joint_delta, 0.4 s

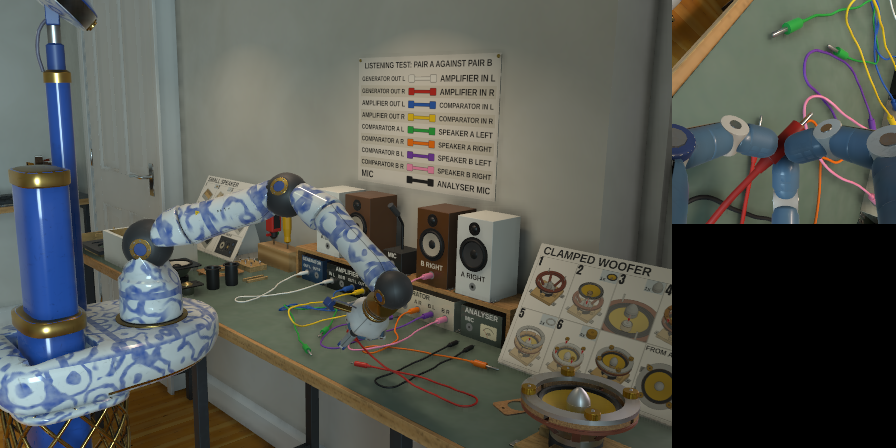R joints 44 65 -37 71 -123 -105 74, 376 -333 94, 24 74 -63, 89 9 44, 8, tips 0 -13 133, 8 5 131, -11 8 133. Torso joints 528. Base. Camera -594 -1432 642, 63 75 -20, 77 -64 0

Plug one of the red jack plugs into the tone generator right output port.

R549447549583556527588492t500503499i500500500m503496497 B500500500
